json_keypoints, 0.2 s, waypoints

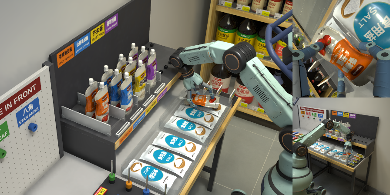R 436 -244 58, -50 -15 -86, 84 14 -52, 91, tips 0 -54 147, 46 27 147, -46 27 147. Base. Camera 9 1290 1214, 34 -72 -60, -89 -46 4
{"arm": {"points": [495.6, -226.5, 161.1, 389.1, -252.1, 87.1, 482.8, -236.2, 29.8], "thumb": [0.0, -53.8, 146.7], "index": [46.0, 26.6, 146.6], "middle": [-46.4, 26.8, 146.7]}, "base": [0.0, 0.0, 0.000]}

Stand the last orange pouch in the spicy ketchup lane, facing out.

{"arm": {"points": [497.0, -226.1, 160.0, 393.0, -251.2, 84.5, 481.6, -236.2, 30.4], "thumb": [0.0, -51.8, 146.7], "index": [42.0, 24.7, 146.6], "middle": [-42.4, 24.8, 146.8]}, "base": [0.0, -0.1, 0.000]}
